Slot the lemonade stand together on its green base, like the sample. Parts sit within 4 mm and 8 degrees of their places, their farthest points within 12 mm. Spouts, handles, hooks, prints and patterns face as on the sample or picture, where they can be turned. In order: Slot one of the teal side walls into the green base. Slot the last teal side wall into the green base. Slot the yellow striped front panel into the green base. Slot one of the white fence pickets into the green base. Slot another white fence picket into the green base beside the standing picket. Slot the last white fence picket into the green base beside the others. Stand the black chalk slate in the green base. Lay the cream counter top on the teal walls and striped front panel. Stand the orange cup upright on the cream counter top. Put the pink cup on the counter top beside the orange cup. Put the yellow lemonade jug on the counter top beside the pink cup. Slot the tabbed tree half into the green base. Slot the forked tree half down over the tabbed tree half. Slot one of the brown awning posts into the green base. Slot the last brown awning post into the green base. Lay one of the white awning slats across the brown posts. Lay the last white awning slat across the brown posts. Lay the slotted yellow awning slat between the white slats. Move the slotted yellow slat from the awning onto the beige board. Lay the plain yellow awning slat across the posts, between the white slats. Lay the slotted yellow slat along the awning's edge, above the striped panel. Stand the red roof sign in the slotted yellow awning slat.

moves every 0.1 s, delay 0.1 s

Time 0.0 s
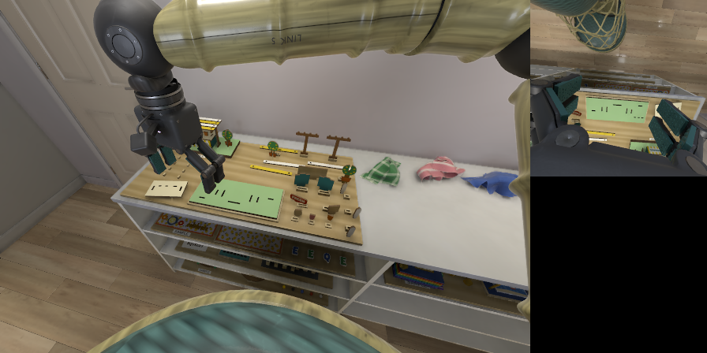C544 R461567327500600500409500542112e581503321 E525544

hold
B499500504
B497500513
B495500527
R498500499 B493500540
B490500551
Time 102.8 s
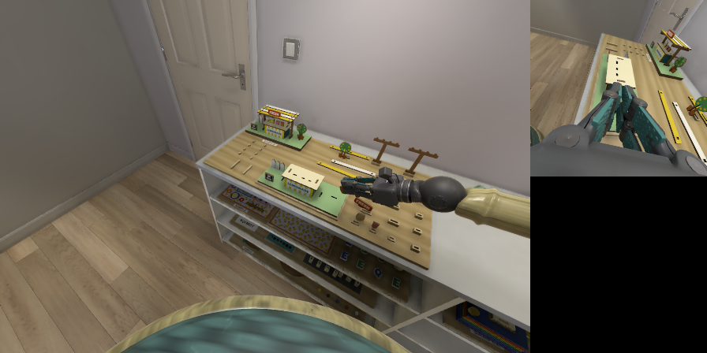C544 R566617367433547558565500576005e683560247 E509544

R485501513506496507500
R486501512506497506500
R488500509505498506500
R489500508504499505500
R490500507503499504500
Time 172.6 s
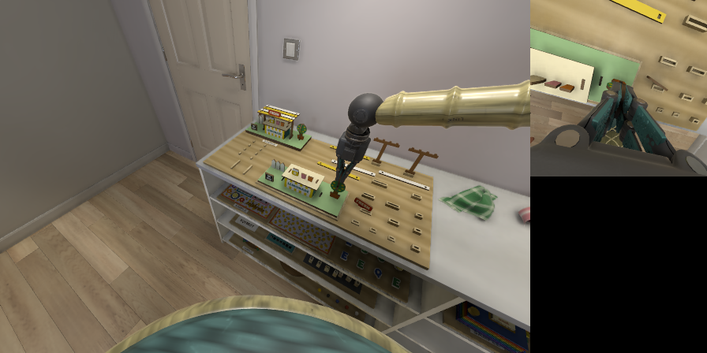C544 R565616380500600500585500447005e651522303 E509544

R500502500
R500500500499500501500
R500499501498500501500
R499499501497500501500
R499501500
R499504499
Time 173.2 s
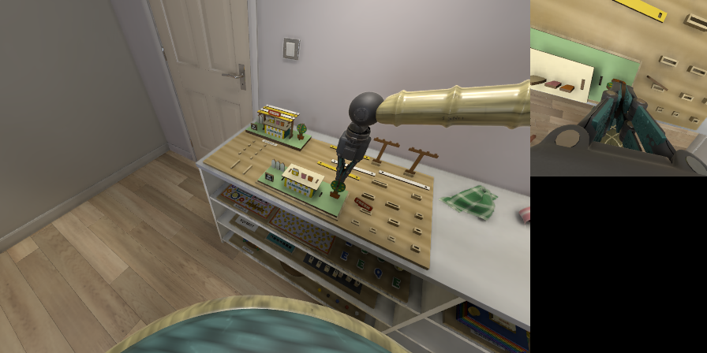C544 R565615380499600498585500447005e650522303 E509544

hold
hold
hold
R499502499500500500500
R499500499501500499500
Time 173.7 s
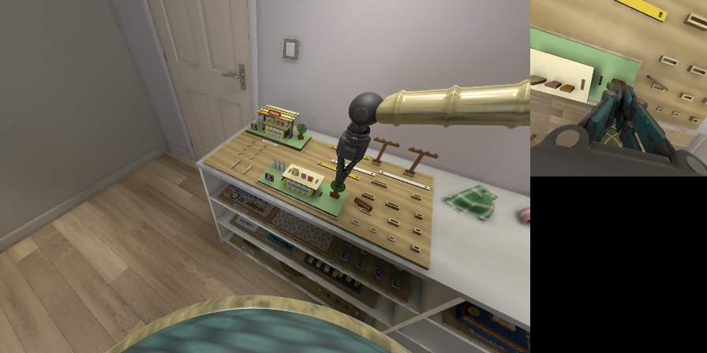C544 R565616380499600498585500447005e651522303 E509544

R499499499502500499500
R499499499503500498500
R499501500503500498500
R499504500
hold
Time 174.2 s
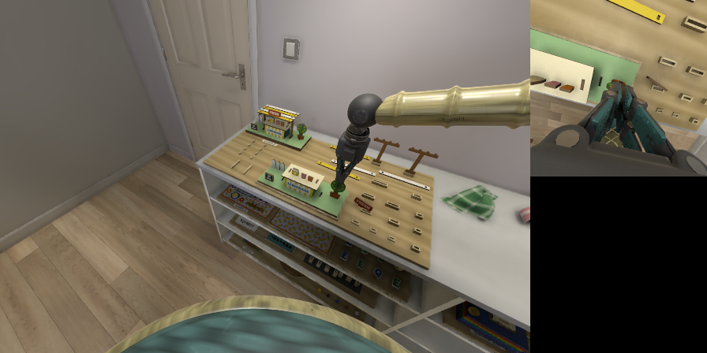C544 R565616379501600502585500447005e650521302 E509544

R500504500
hold
hold
R500502500499500501500
R500500500497500502500
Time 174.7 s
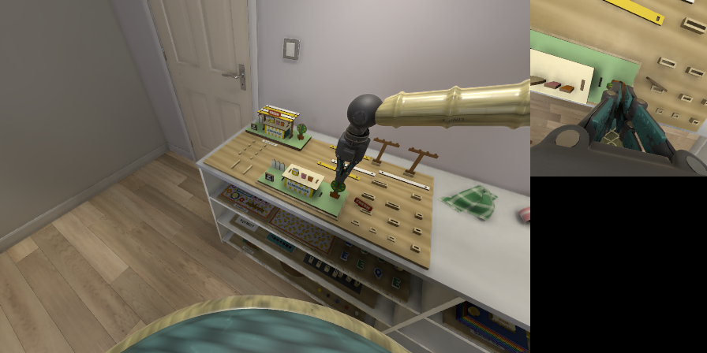C544 R565616379501600502585500447005e650521302 E509544

R500499501495500503500
R500499501494500504500
R500501500
R500504500498500501500
R499505499
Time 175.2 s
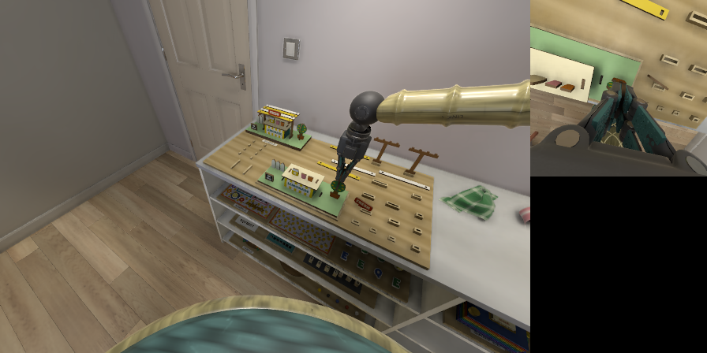C544 R565615380497600496585500447005e651523303 E509544

hold
hold
hold
R500502499501500500500
R499500499503500498500
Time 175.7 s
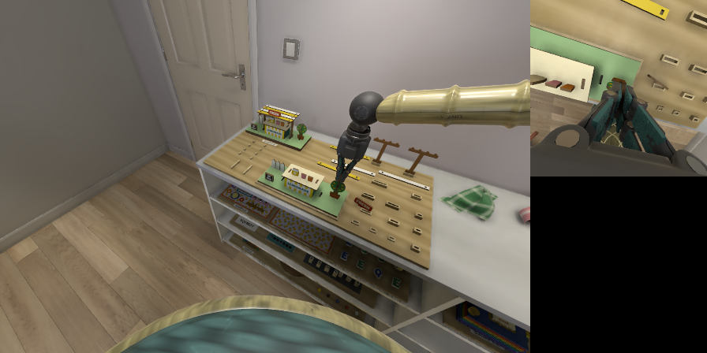C544 R565615380498600496585500447005e651523303 E509544

R499499499505500496500
R498499498507500495500
R499501499
R499504499502500499500
R500504500
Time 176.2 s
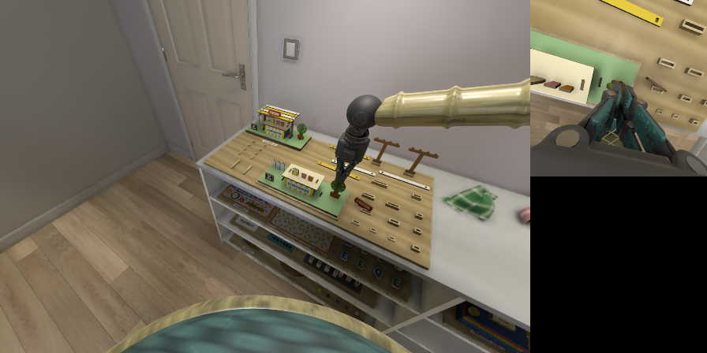C544 R565616379503600504585500447005e650520302 E509544

hold
hold
hold
R500506501499500501500
R500512501498500501500
R500518501497501502500
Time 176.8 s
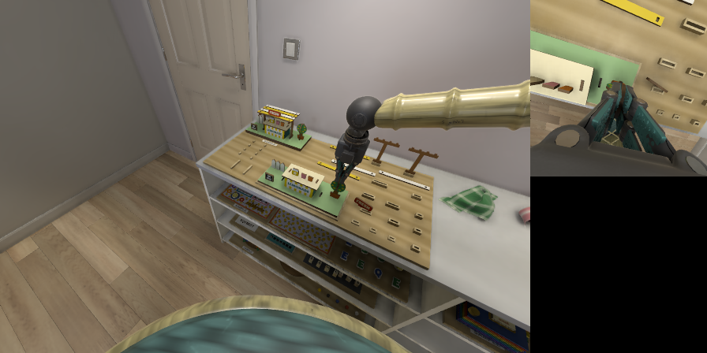C544 R565617379502600504585500447005e650521302 E509544

R500521500497501502500
R500522500e502514507
R500522500
R500517500
R499512500
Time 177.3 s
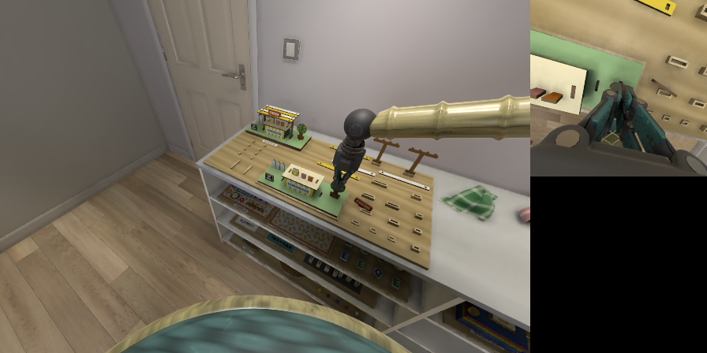C544 R565627380500600500584500446005e650526306 E509544

R499506499
hold
hold
R499505500
R499506500
